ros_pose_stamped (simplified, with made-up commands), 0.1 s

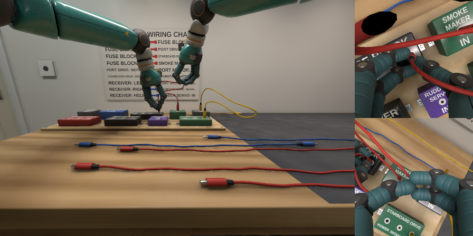R 701 -26 157, 54 19 -82, 54 -83 16, 0, tips 0 -6 129, 12 3 130, -12 3 131. L 694 82 67, 26 -20 -95, -48 -88 5, 0, tips 0 7 144, 12 -12 147, -12 -2 144. Base. Head 0 13. Camera 190 0 125, 98 0 -22, 0 -100 0
right_pose: {position: {x: 0.7008, y: -0.0264, z: 0.1573}, orientation: {x: -0.907, y: -0.293, z: -0.301, w: 0.009}}
right_gripper: {position: 0.0000}
right_thumb: {thumb_x: 0.0000, thumb_y: -0.0064, thumb_z: 0.1293}
right_index: {index_x: 0.0115, index_y: 0.0030, index_z: 0.1302}
right_middle: {middle_x: -0.0115, middle_y: 0.0035, middle_z: 0.1306}
left_pose: {position: {x: 0.6942, y: 0.0822, z: 0.0673}, orientation: {x: 0.957, y: -0.239, z: 0.152, w: 0.065}}
left_gripper: {position: 0.0000}
left_thumb: {thumb_x: 0.0000, thumb_y: 0.0074, thumb_z: 0.1440}
left_index: {index_x: 0.0115, index_y: -0.0124, index_z: 0.1466}
left_middle: {middle_x: -0.0115, middle_y: -0.0019, middle_z: 0.1441}
base: {forward: 0.0000, left: 0.0000, turn_left: 0.000}
head: {pan: 0.000, tilt: 0.219}

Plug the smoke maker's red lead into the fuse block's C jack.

right_pose: {position: {x: 0.7011, y: -0.0264, z: 0.1570}, orientation: {x: -0.908, y: -0.293, z: -0.300, w: 0.009}}
right_thumb: {thumb_x: 0.0000, thumb_y: -0.0027, thumb_z: 0.1265}
right_index: {index_x: 0.0115, index_y: 0.0008, index_z: 0.1289}
right_middle: {middle_x: -0.0115, middle_y: 0.0004, middle_z: 0.1289}
left_pose: {position: {x: 0.6942, y: 0.0826, z: 0.0662}, orientation: {x: 0.957, y: -0.239, z: 0.151, w: 0.064}}
left_thumb: {thumb_x: 0.0000, thumb_y: -0.0037, thumb_z: 0.1387}
left_index: {index_x: 0.0115, index_y: 0.0000, index_z: 0.1416}
left_middle: {middle_x: -0.0115, middle_y: 0.0024, middle_z: 0.1422}
